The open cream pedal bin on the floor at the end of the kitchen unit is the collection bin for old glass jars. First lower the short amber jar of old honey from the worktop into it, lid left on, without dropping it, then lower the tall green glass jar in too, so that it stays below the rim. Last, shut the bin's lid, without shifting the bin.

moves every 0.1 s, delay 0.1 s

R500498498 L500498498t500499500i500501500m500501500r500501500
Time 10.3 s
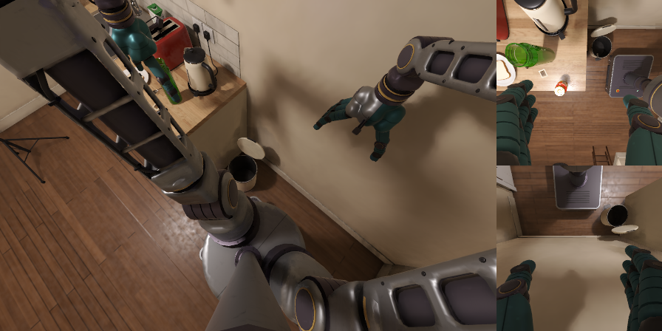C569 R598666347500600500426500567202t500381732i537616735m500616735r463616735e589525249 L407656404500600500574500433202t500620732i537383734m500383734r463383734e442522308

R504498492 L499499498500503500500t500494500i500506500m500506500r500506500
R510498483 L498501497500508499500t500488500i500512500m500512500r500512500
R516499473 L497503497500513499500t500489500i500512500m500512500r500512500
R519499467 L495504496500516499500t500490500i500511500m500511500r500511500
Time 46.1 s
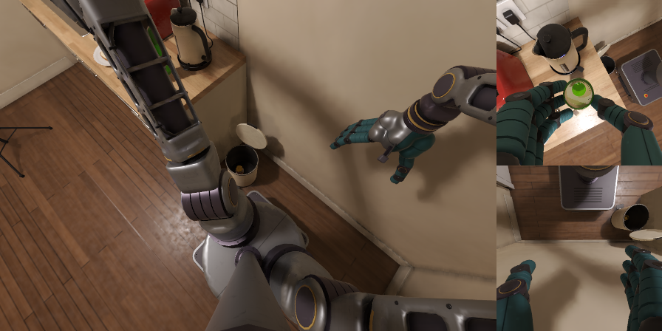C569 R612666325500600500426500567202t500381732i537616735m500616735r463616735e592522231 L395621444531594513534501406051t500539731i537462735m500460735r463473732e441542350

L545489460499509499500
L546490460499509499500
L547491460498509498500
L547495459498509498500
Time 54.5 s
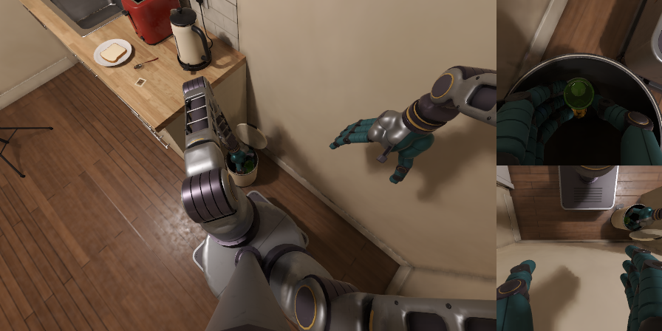C569 R611666326500600500426500567202t500381732i537616735m500616735r463616735e591522231 L498855391533594488467499405050t500539731i537462734m500461734r463474732e450663394

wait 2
L500498499t500488497i500509498m500511497
Lt500497500i500502500m500503500
Lt500501500i500499500m500499500r500499500
Lt500501500i500499500m500499500r500498500
Lt500502499i500498499m500498499r500497500
Lt500502499i500498499m500498499r500497500
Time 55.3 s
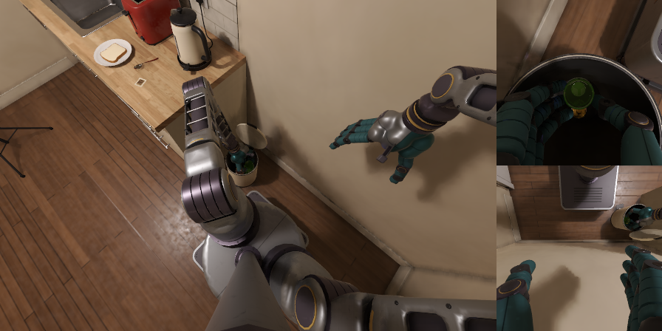C569 R611666326500600500426500567202t500381732i537616735m500616735r463616735e591522231 L498855391533594488467500405054t500541732i537460735m500459735r463473732e450663394

Lt500507500i500494500m500493500r500489501
Lt500507500i500493500m500493500r500485502
L500498500t500505501i500496500r500486502
Li500499500m500500501
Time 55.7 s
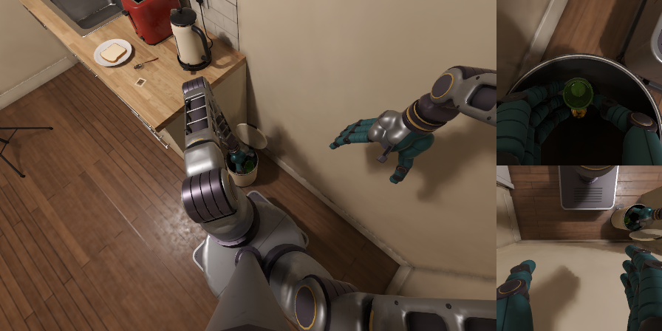C569 R611666326500600500426500567202t500381732i537616735m500616735r463616735e591522231 L498855391533594488467499405066t500547731i537454734m500452734r463461733e450663394

Lm500503500r500496501
Lm500503500r500498501
hold
Lr500499500
hold
Lt500501500i500499500m500499500r500498500
L500490499
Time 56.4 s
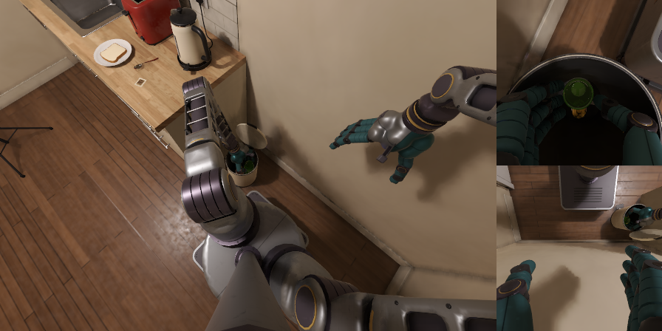C569 R611666326500600500426500567202t500381732i537616735m500616735r463616735e591522231 L498855391533594488467499405066t500548732i537454734m500454735r463455734e450663394

L500478499r500499500
L500469500
L500466499
L500463499
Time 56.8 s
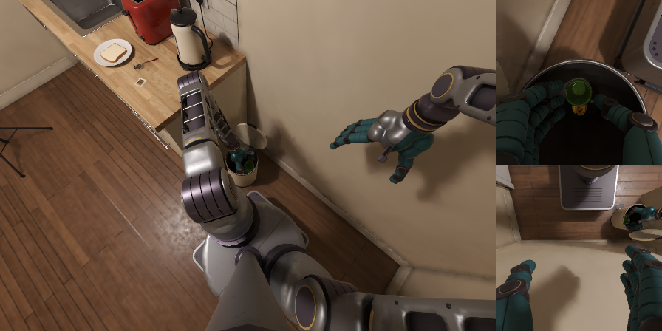C569 R611666326500600500426500567202t500381732i537616735m500616735r463616735e591522231 L498846391533594489467500405068t500549732i537453734m500453735r463453735e447657395

L500458499
L501452500
L501446499500501500500
L499442500503501501500
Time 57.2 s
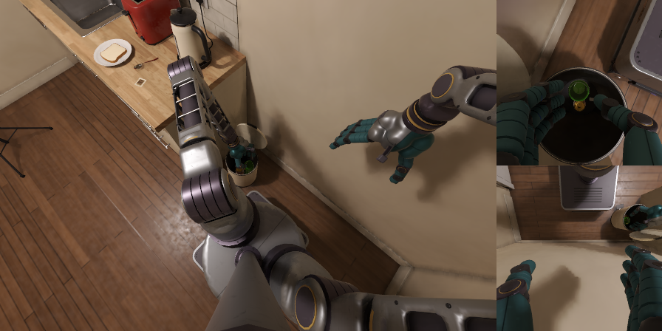C569 R611666325500600500426500567202t500381732i537616735m500616735r463616735e591522231 L498829391532594490468501405068t500549732i537453734m500453735r463453735e443642396

L497440501507502501500
L496440502511502502500
L495440503513502502500e445465473
L495439503515503502500
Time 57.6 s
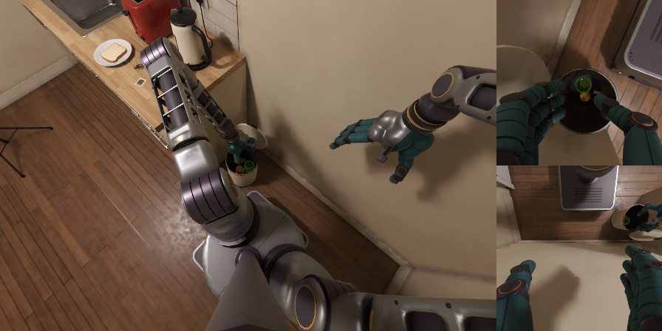C569 R611666325500600499426500567202t500381732i537616735m500616735r463616735e592522231 L496806392528596501465511407068t500549732i537453734m500453735r463453735e431621391

L494439505516503502500
L495439505516503502500
L495440506516502502500e470470473
L498443510515502502500e479472477
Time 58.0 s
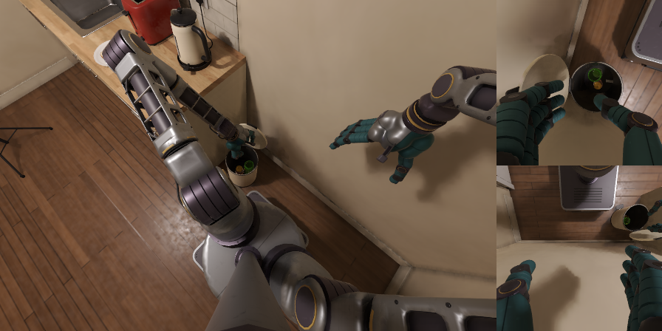C569 R611666326500600499426500567202t500381732i537616735m500616735r463616735e592522232 L494782395524595521461529413068t500549732i537453734m500453735r463453735e413608380

L502447517515502502500e488474483
L511460528512502501500e503480495
L518474537509502501500e515488506
L522489543505501500500e523496514
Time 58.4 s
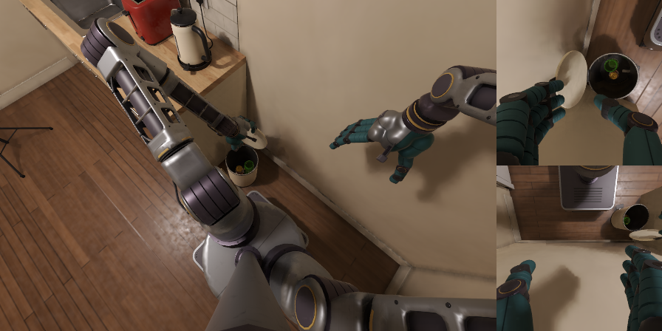C569 R611666326500600500426500567202t500381732i537616735m500616735r463616735e592522232 L495763405522590538457543421068t500549732i537453734m500453735r463453735e409596373

L524497542e524501516
L520500536e522504515
L517500528e518504512
L510498517e512504508
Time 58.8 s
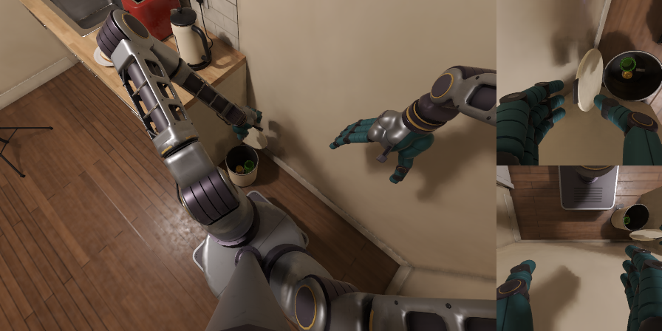C569 R611666326500600500426500567202t500381732i537616735m500616735r463616735e591522231 L503763420522589539457545422068t500549732i537453734m500453735r463453735e418595378

Le503504503
hold
hold
hold
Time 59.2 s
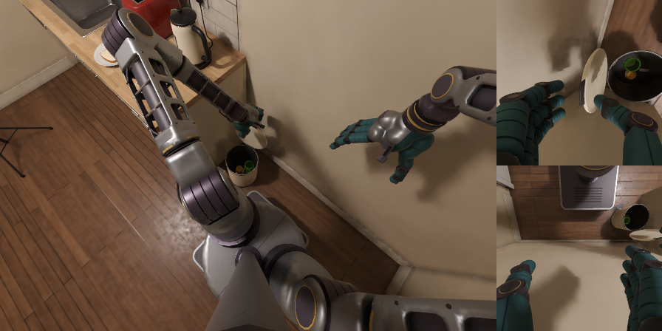C569 R611666325500600500426500567202t500381732i537616735m500616735r463616735e591522231 L505762423522589539457545422068t500549732i537453734m500453735r463453735e421595380

L500512499t500504500i500496500m500496500r500496500
L500525499t500505500r500495500
L498534496r500496500e493541509
L495530491502500499500e485542503
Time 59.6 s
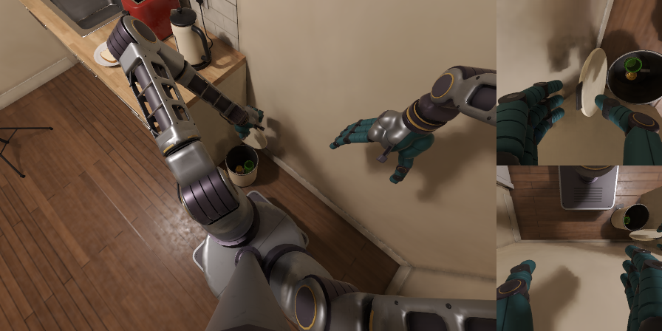C569 R611666326500600500426500567202t500381732i537616735m500616735r463616735e591522231 L505769423522589539457545422074t500552732i537450734m500450735r463450735e420600382

L486518478504500499500e471536492
L480506465505500498500e457531480
L476501458506500497500e452530473
L477504457506500496500e453534470
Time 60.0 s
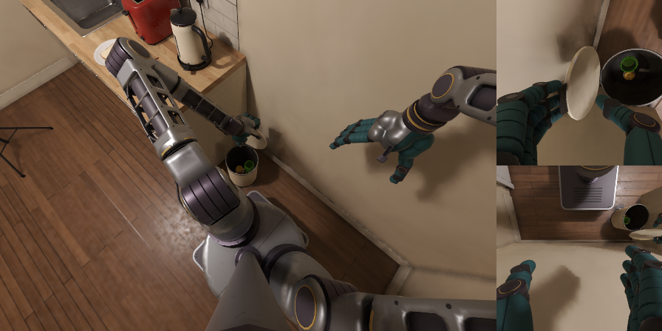C569 R611666325500600500426500567202t500381732i537616735m500616735r463616735e591522231 L500776414523587543457549424076t500554732i537449734m500449735r463449735e410614379

L477509458505500496500e454536467
L478512459505499497500e456541465
L478516461505499497500
L479520462505500497500
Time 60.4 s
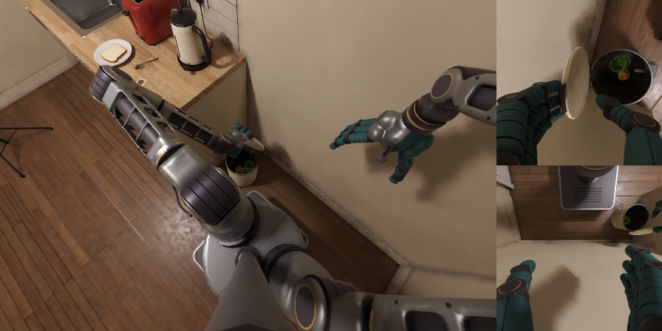C569 R611667326500600500426500567202t500381732i537616735m500616735r463616735e592522232 L492780398527583549460556428077t500554732i537449734m500449735r463449735e393627367

L480525464505500497500e464547456
L482528467505500497500
L485531471505500497500
L487531476505500497500
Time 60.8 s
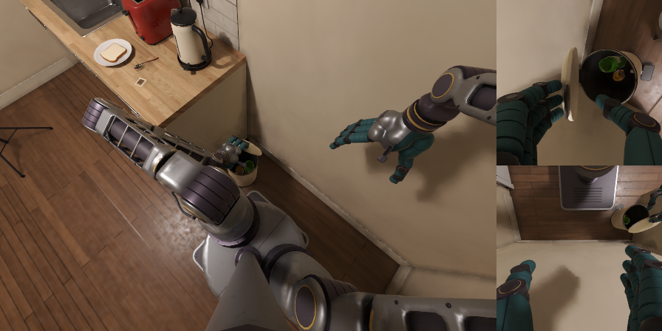C569 R611666326500600500426500567202t500381732i537616735m500616735r463616735e592522232 L484790386530578555462563432077t500554732i537449734m500449735r463449735e379644350

L489530480503500498500e487538465
L490528484503499498500
L492527487503500498500
L493527487503500498500
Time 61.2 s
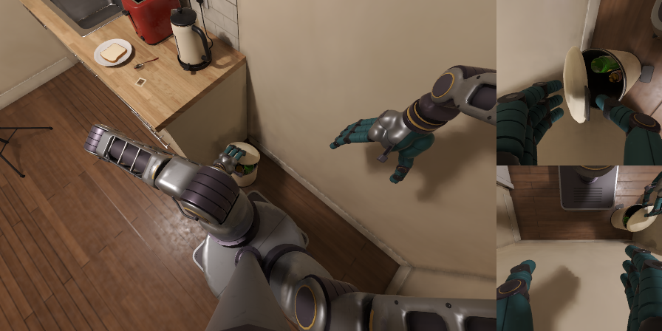C569 R611666326500600500426500567202t500381732i537616735m500616735r463616735e592522232 L480802378532574560464568436077t500554732i537449734m500449735r463449735e373660335

L493526488503500498500
L493524488e497524474
L493521488502500499500e497521474
L493517488502500499500e499518478
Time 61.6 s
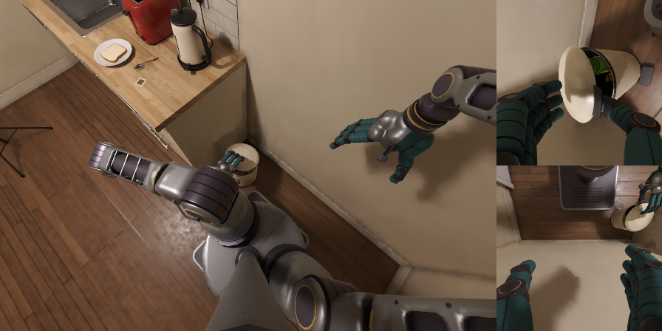C569 R611666326500600500426500567202t500381732i537616735m500616735r463616735e592522232 L478813374534570562466571439077t500554732i537449734m500449735r463449735e371671324

L494515487503500498500e502514491
L493514488e505510503
L496513491501500499500e506510505
L496513495
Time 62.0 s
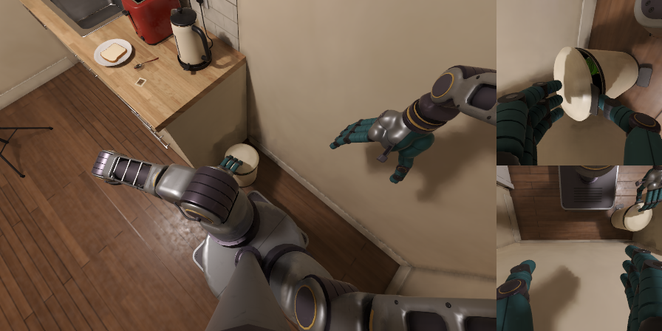C569 R611666326500600500426500567202t500381732i537616735m500616735r463616735e592522232 L476820370536567565468574442077t500554732i537449734m500449735r463449735e371677318

L497512496
L498510497
L500507498
L500504499t500499500
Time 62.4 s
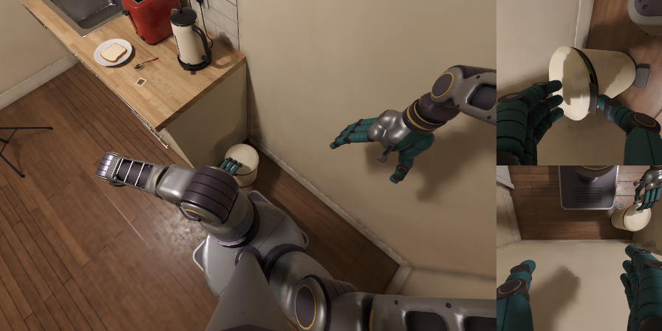C569 R611666326500600500426500567202t500381732i537616735m500616735r463616735e592522232 L475825368536567565468575442077t500554732i537449734m500449735r463449735e373681318

L500502500
L500502500
L500503500
L500503499
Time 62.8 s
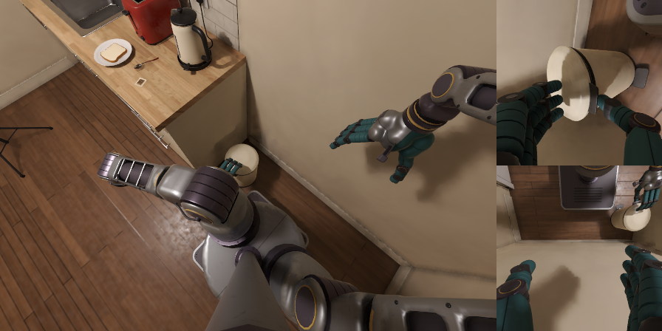C569 R611666326500600500426500567202t500381732i537616735m500616735r463616735e592522232 L475827368536567565468574441077t500554732i537449734m500449735r463449735e373682318

L500502499
L500502500
L500502500
L500502500
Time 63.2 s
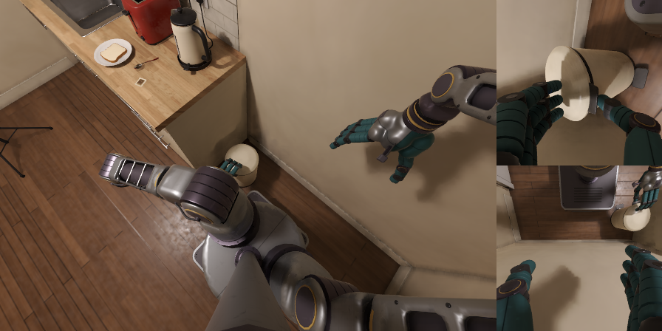C569 R611666326500600500426500567202t500381732i537616735m500616735r463616735e592522232 L475829369536567565468574441077t500554732i537449734m500449735r463449735e374684318

L500502499
L500503499
hold
hold
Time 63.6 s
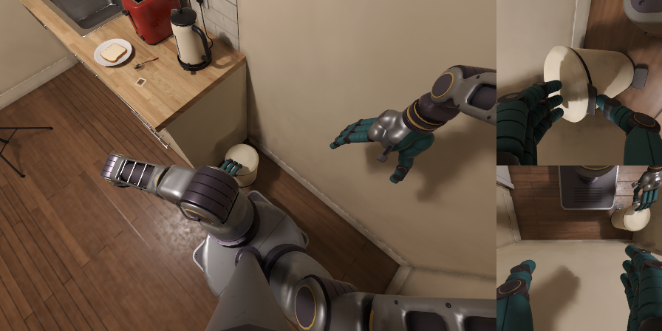C569 R611666326500600500426500567202t500381732i537616735m500616735r463616735e592522232 L475830369536567565468574441077t500554732i537449734m500449735r463449735e375685318

hold
L495497490
L490496481e497495497
L485490473499500501500e496487504
L486482475497500502500e494479509
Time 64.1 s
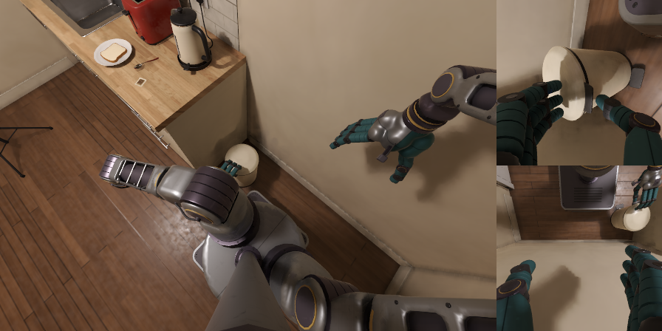C569 R611666326500600500426500567202t500381732i537616735m500616735r463616735e592522232 L473830365536567565467574441077t500554732i537449734m500449735r463449735e374684317

L491467484493499504500e492463522
L497453496489500506500e497447541
L503443504487500508500e505434560
L505442505486501508500e514428566
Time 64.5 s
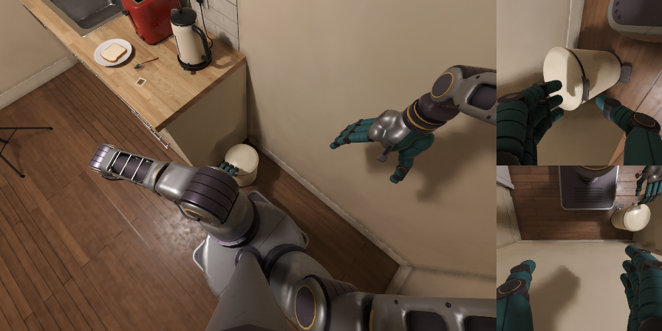C569 R612666326500600500426500567202t500381732i537616735m500616735r463616735e592522232 L469819358532574559465567435077t500554732i537449734m500449735r463449735e371670325

L506445505486501508500e522430562
L505450505488500507500e525432555
L504458504490500505500e527441545
L503468503493500504500e523453533
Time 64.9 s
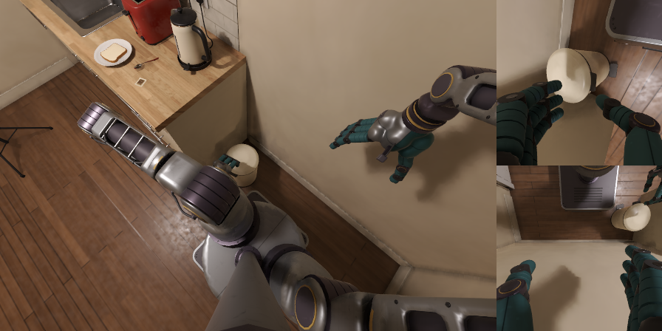C569 R611666326500600500426501567202t500381732i537616735m500616735r463616735e592522232 L470798360524587543458549424076t500554732i537449734m500449735r463449735e378642349

L502482501e514475518
L501491499499500501500e507491508
Le501501501
hold
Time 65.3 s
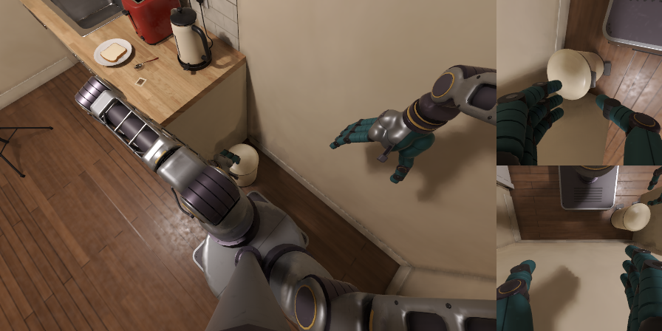C569 R611666326500600500426500567202t500381732i537616735m500616735r463616735e591522232 L470790360520591537457543421076t500554732i537449734m500449735r463449735e384629358

hold
hold
L500498500
hold
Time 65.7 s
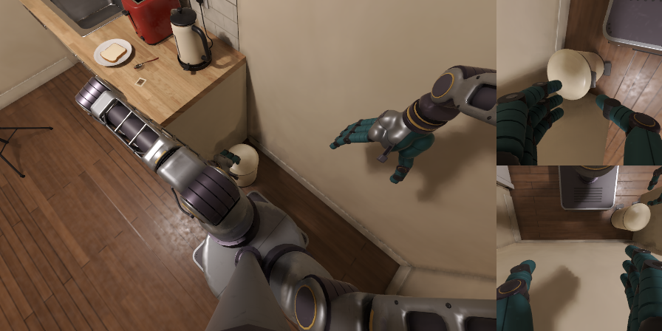C569 R611666326500600500426500567202t500381732i537616735m500616735r463616735e592522232 L470790360520590538457543421076t500554732i537449734m500449735r463449735e384629358

hold
hold
hold
hold
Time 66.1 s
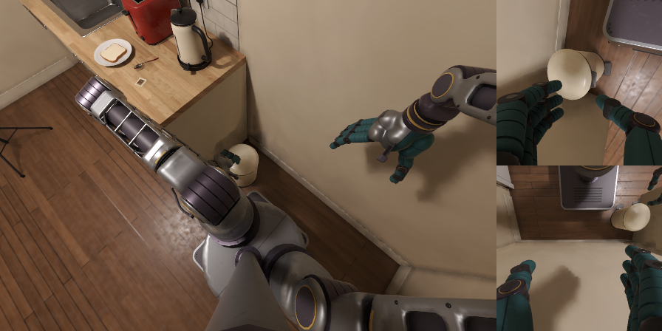C569 R611666326500600500426500567202t500381732i537616735m500616735r463616735e592522232 L470790360520590538457543421076t500554732i537449734m500449735r463449735e384629358

hold
hold
hold
hold
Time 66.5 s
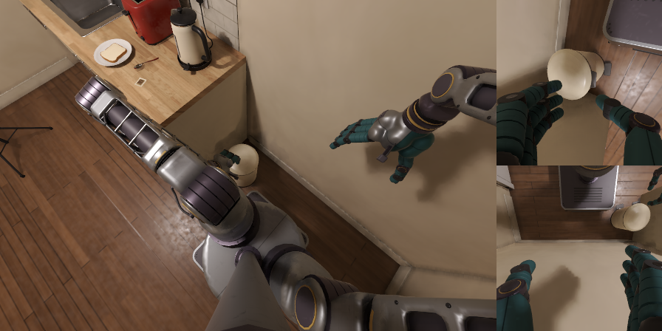C569 R611666326500600500426500567202t500381732i537616735m500616735r463616735e592522232 L470790360520590538457543421076t500554732i537449734m500449735r463449735e384629358

done
